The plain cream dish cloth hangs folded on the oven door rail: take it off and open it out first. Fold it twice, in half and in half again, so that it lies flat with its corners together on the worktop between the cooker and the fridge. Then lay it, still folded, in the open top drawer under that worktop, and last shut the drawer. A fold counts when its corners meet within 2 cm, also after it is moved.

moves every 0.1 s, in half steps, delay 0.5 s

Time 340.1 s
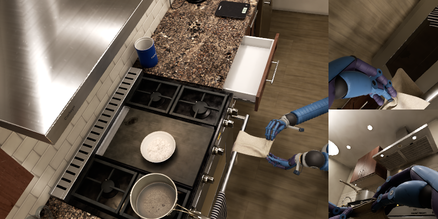C552 R587879464443506418468407516000t514537643i522550643m505550643r489542638e735902551 L578880437413509549492400503000t511459642i523461641m507450646r490458638e740879399

hold
hold
hold
R502520502505500512500e483498511 L500520500504498508500
R502542502509500524500e467496522 L498546502507498516500
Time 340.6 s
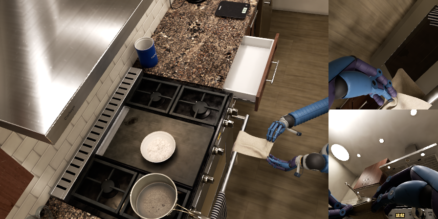C552 R588882463440504420485401507000t514537643i522550643m505550643r489542638e733901551 L578883437413506549495400502000t511459642i523461641m507450646r490458638e742880399

R500552504511498527500e459494528 L498560502507500518500
R498550504513498527500e453490528 L498556502507500518500
R496550504513500527500e448488531 L496554502507500518500
R496548506511500527500e447486529 L494552502507500516500
R492540506509500522500e453488516 L492544504507498514500
R490532509509500514500e464490506 L490534505505498510500
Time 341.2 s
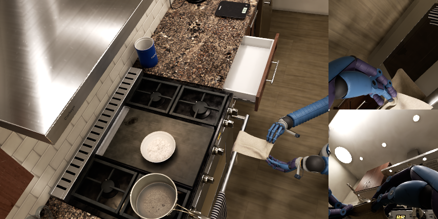C552 R588885463440502420491401504000t514537643i522550643m505550643r489542638e730901553 L578886437413502549498400500000t511459642i523461641m507450646r490458638e745883401

R490528507507498512500 L488532505505500510500
R488526507507498512500 L486530505505500510500
R488526509507500512500 L484530507504498508500
R488526509507500512500 L484528507504498508500
R488528509507500510500 L484528507505500510500
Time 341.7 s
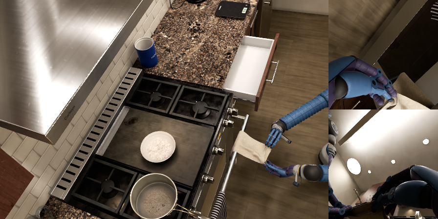C552 R587900464441495420518402493000t514537643i522550643m505550643r489542638e718899559 L576902438414484549515401493000t511459642i523461641m507450646r490458638e748886406

R486522509505500510500r500501500 L484526507503500510500e475494519
R492512506t502518498i499491495m501495496r500505500 L490514505t504491500i499500499m499505496r500495500
R498502504502500502500t501499501i500502498m501504498r501509499 Lt504507502i501488501m499496497r500491499
R502496502t501486501i500510500m501510499r501514500 Lt503518502i501481501m499488498r500485500
Rt500483501i500510500m500509499r500510499 Lt503521501i501481500m499490498r500489500
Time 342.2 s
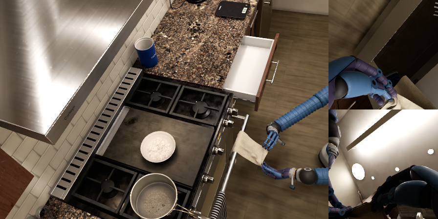C552 R584907465441493419528405488000t514537643i522550643m505550643r489542638e710896558 L573910439416476548522403490000t511459642i523461641m507450646r490458638e745886411

Rt500486500m500507500r500510501 L502496500502500500500t502516500i499486500m499493498r500489501
Rt500495500i500503500m500502500 Lt501505500i499495500m500499498
Lt500501500m500501499
R504496502i500501500m500501500r500502500 L504496498t500502500i500499500m500498500r500497500
R519500515t500499500 L519506489
